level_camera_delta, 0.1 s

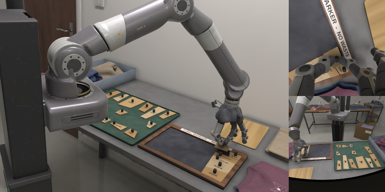R 395 649 1064, 2 100 1, 88 -2 47, 7, tips 0 -16 175, 30 95 176, 0 14 177, -30 94 176. Base. Camera 713, 3 40 92, 100 -8 0

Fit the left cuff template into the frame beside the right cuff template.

R503512500500500500493t500511496i500500500m500483492r500500500
